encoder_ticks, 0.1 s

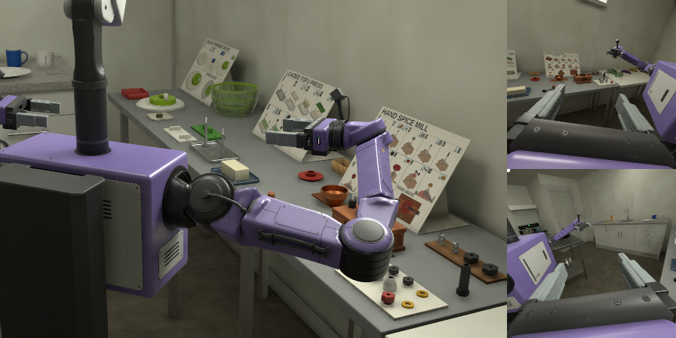R joints 142 102 57 114 143 87 -95, 388 -273 369, 7 99 -7, 100 -7 4, 94. L joints 129 117 71 120 5 -84 137, 370 324 344, 31 -95 -7, -95 -31 -7, 94. Torso joints 749. Base. Camera -1044 -695 784, 90 30 -32, 33 -94 3
3665,3203,2695,3346,3671,3040,965,94,3519,3376,2861,3413,2101,1093,3602,94,749,0,0,2048

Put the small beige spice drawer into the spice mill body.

3665,3204,2696,3347,3670,3040,966,94,3519,3376,2861,3414,2100,1094,3602,94,749,0,0,2110
